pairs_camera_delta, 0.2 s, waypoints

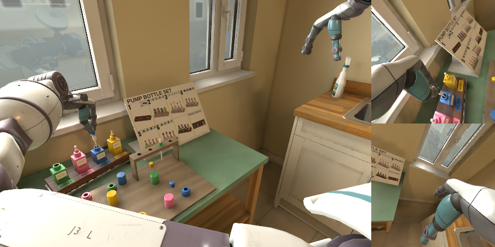R 501 -263 781, 2 89 46, -24 -44 86, 119, tips 21 -14 152, 30 130 154, 6 130 155. L -380 18 851, 4 86 52, -3 52 -86, 0, tips 21 -44 153, 25 -66 155, 9 -56 79. Base. Camera 1455, -2 -89 -46

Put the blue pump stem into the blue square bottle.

R: position x=+0 y=+0 z=-1 rotation rx=+0.1 ry=+0.0 rz=+0.1 | L: position x=+0 y=+25 z=+12 rotation rx=+0.3 ry=-0.5 rz=+0.8 thumb thumb_x=+1 thumb_y=-8 thumb_z=-2 index index_x=+1 index_y=+9 index_z=-3 middle middle_x=+0 middle_y=+0 middle_z=+0 | base forward=+0 left=-1 turn_left=+0.0
